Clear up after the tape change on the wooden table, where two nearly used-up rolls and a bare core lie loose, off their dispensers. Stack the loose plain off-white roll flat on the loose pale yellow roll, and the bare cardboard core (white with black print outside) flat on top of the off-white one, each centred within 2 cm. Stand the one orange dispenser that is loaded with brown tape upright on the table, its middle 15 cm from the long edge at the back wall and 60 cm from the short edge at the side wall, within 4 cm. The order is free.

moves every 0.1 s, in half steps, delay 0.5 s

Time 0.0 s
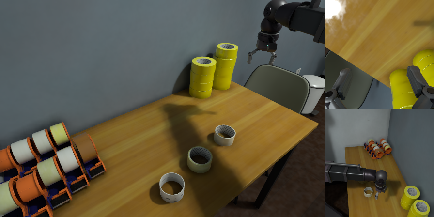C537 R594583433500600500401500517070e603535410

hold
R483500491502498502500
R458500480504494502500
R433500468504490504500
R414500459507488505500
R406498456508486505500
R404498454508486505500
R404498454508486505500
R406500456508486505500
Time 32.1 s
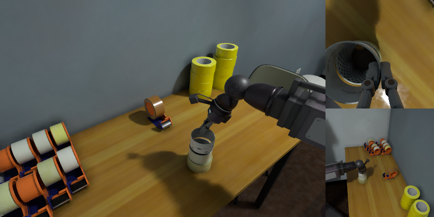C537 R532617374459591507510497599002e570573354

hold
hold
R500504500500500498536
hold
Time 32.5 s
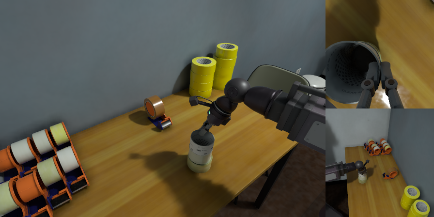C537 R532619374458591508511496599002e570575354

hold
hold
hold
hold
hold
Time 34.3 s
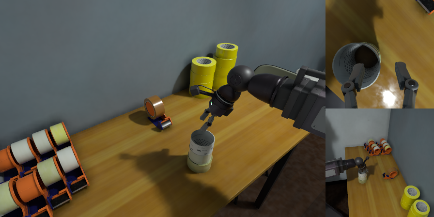C537 R532608374457590508511496599042e570565354

hold
hold
R500502500
hold
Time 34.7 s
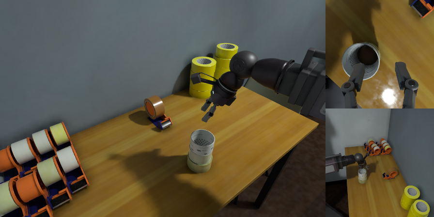C537 R532598375458591508511496599042e570555354

hold
hold
hold
hold
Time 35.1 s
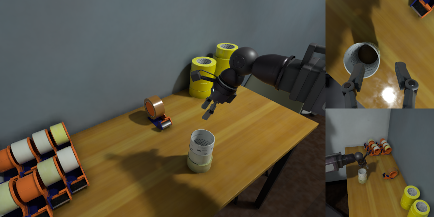C537 R532597375459591508510496599042e570553354

hold
hold
hold
hold
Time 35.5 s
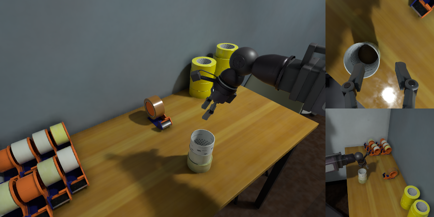C537 R532597375459591508510496599042e570553354

hold
hold
hold
hold
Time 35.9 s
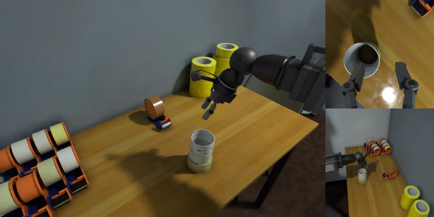C537 R532597375459591508510496599042e570553354

done
